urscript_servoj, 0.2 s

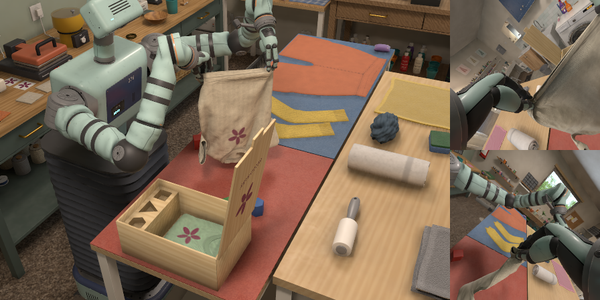R joints 87 35 -17 103 130 -110 44, 421 -3 360, -3 28 -96, 21 94 26, 0, tips 12 33 105, 19 39 105, 3 38 105. L joints 87 52 -23 90 115 -103 38, 567 136 361, 17 -17 -97, -67 70 -24, 0, tips 12 -33 105, 18 -44 106, 3 -41 104. Torso joints 218. Base. Camera 1076 -1083 1004, -39 71 -58, 89 46 -3
servoj([1.5116, 0.6124, -0.2934, 1.8048, 2.2719, -1.9225, 0.7615]) # right
rq_move(255) # right
set_thumb([0.012, 0.033, 0.105]) # right
set_index([0.019, 0.039, 0.105]) # right
set_middle([0.003, 0.038, 0.105]) # right
servoj([1.5120, 0.9151, -0.3989, 1.5649, 2.0002, -1.7948, 0.6611]) # left
rq_move(255) # left
set_thumb([0.012, -0.033, 0.105]) # left
set_index([0.018, -0.044, 0.106]) # left
set_middle([0.003, -0.041, 0.104]) # left
set_torso([0.218])
set_base([0.000, 0.000, 0.0000])

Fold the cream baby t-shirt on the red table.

servoj([1.4859, 0.6443, -0.2686, 1.8053, 2.3346, -1.9399, 0.7110]) # right
rq_move(254) # right
set_thumb([0.018, 0.070, 0.083]) # right
set_index([0.013, 0.016, 0.090]) # right
set_middle([0.005, 0.026, 0.098]) # right
servoj([1.5034, 0.9456, -0.4085, 1.6468, 1.9977, -1.8000, 0.7554]) # left
set_thumb([0.018, -0.071, 0.083]) # left
set_index([0.015, -0.018, 0.091]) # left
set_middle([0.005, -0.030, 0.098]) # left
set_base([0.000, 0.000, 0.0003])
